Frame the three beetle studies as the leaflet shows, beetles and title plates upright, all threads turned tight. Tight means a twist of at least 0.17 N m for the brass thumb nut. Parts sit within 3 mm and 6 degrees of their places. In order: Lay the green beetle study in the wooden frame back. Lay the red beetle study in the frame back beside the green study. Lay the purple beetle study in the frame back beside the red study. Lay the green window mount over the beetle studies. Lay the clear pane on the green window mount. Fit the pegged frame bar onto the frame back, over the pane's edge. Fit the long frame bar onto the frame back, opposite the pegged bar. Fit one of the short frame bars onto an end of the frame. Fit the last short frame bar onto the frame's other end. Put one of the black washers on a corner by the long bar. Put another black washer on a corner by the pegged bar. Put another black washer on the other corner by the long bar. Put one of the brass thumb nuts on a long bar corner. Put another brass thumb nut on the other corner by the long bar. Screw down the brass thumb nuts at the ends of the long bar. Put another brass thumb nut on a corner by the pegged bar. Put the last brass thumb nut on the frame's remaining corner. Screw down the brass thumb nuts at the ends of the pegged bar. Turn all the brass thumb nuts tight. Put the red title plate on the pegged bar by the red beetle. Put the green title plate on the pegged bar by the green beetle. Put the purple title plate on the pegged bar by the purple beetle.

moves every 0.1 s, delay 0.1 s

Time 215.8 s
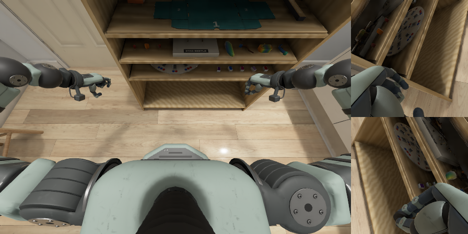C567 R582609330500600501449499586000t512530604i519541605m505542605r492536547e625562250 L417609330500600500450500414024t514486591i514436591m505463562r491466555e374554250 E500566

R500479499e500479501 L500479500e500479500
R500479499e500479501 L500479500e500479500
R500480499e500480501 L500480499e500480500
R500480499e500480501 L500479499e500479500
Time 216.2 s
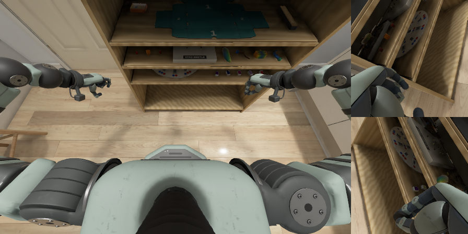C567 R582609330500600501449499586000t512530604i519542605m505542605r492536547e625564250 L418609330500600500450500414024t514486591i514436591m505463562r491466555e374555250 E500566

R500479499e500479501 L500478499e500478500
R500477500e500478502 L500477500e500477500
R500478500e500478501 L500478499e500478500
R500478499e500478501 L500479499e500479500
